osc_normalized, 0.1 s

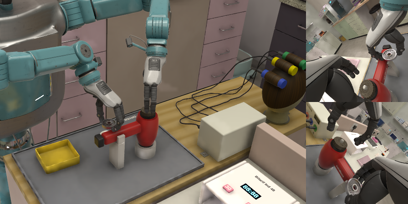R 473 84 159, 2 0 -100, 99 13 2, 38, tips 15 19 124, 21 72 125, 4 72 125. L 524 197 211, 0 0 -100, -69 72 0, 66, tips 15 -6 124, 21 -87 125, 4 -87 125. Base. Camera 1184 -571 855, -54 65 -54, 74 67 7

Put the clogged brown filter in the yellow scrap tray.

[0.000, 0.000, 0.000, 0.000, 0.000, 0.000, 0.51, 0.000, 0.000, 0.000, 0.000, 0.000, 0.000, 0.000, 0.000, 0.000, 0.000, -0.001, -0.041, 0.000, 0.001, -0.005, -0.39, 0.000, 0.000, 0.000, 0.000, 0.000, 0.000, 0.000, 0.000, 0.000, 0.000, 0.000, 0.000]
